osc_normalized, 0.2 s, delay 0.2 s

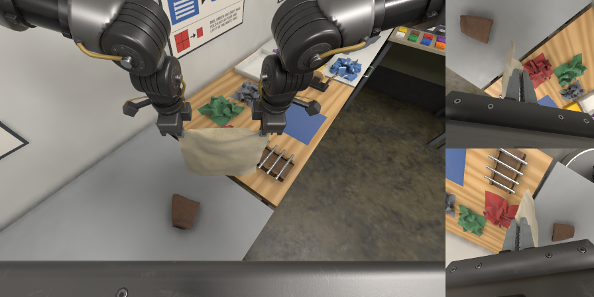R 475 -116 1152, 18 0 -98, -98 1 -18, 4. L 475 122 1148, 17 0 -99, 99 1 17, 4. Base. Head 0 54. Camera 123 0 1559, 58 0 -81, 0 -100 0

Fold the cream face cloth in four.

[0.000, 0.000, 0.000, 0.000, 0.000, 0.000, 1.00, 0.000, 0.000, 0.000, 0.000, 0.000, 0.000, 1.00, 0.000, 0.000, 0.024, 0.000, 0.000]
